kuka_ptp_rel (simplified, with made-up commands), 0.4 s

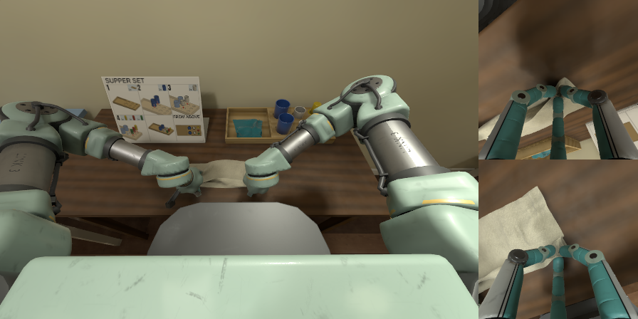R joints 89 15 -122 130 -156 93 68, 371 -63 23, 30 -3 -95, -83 -50 -25, 8, tips 0 -14 145, 10 5 145, -10 6 145. L joints 85 37 -121 137 -164 94 172, 373 170 23, 30 3 -95, 0 100 3, 10, tips 0 13 145, 11 -6 145, -11 -7 145. Torso joints 372. Base. Head 0 55. Camera 98 0 595, 56 0 -83, -1 -100 0

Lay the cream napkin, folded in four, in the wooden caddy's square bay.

R: GRIP(31.8)
R: SET_thumb({thumb_x 0.0, thumb_y -3.3, thumb_z 0.1})
R: SET_index({index_x 2.8, index_y 1.7, index_z -0.1})
R: SET_middle({middle_x -3.2, middle_y 1.9, middle_z 0.5})
L: GRIP(31.4)
L: SET_thumb({thumb_x 0.0, thumb_y 3.0, thumb_z 0.0})
L: SET_index({index_x 2.8, index_y -1.8, index_z 0.3})
L: SET_middle({middle_x -2.5, middle_y -1.5, middle_z 0.1})
